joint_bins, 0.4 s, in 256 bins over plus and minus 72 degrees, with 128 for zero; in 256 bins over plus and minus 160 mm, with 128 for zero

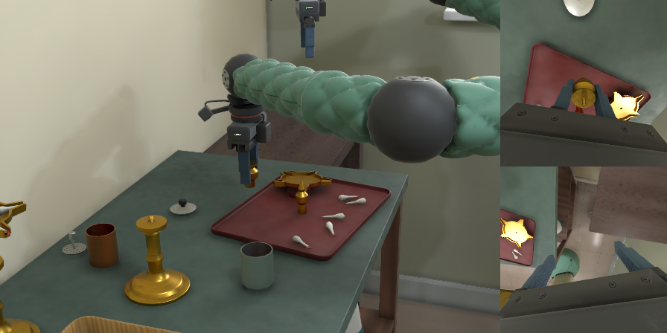R joints 111 74 -96 110 -80 102 -143, 666 -496 1079, 0 0 -100, 0 -100 0, 110. L joints 95 15 -97 84 -85 84 48, 826 -111 905, 0 0 -100, -36 -93 1, 36. Torso joints 574. Camera 839 1219 1457, -1 -93 -37, -100 3 -4

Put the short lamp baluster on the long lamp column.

128 128 128 128 128 128 128 255 130 131 126 127 130 128 144 61 128
